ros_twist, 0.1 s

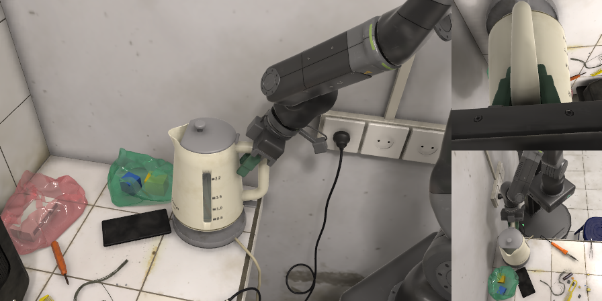R 183 -419 193, 37 -33 -87, 69 72 1, 24. Camera 591 114 789, -43 -64 -64, -84 55 2

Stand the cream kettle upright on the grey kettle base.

twist: {linear: {x: -0.007, y: -0.004, z: -0.082}, angular: {x: -0.01, y: -0.04, z: -0.12}}
gripper: {position: 0.000}
